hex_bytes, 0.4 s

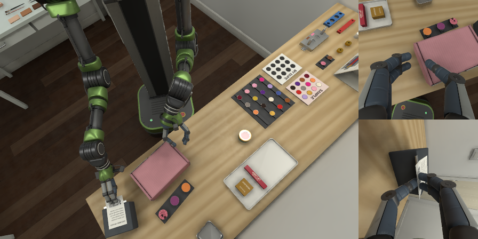R -364 860 4, 26 34 -90, 10 -94 -33, 0, tips 0 -6 145, 12 8 146, -12 8 146. L -78 795 230, 20 77 -61, -95 0 -32, 28, tips 0 23 145, 12 -22 146, -12 -22 147. Base. Camera 941, -9 92 39, 100 10 0

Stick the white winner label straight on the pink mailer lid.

8819E669A800800800FFF800800800800800800800800800800800800800800800C72800800800800800800800800800800800800
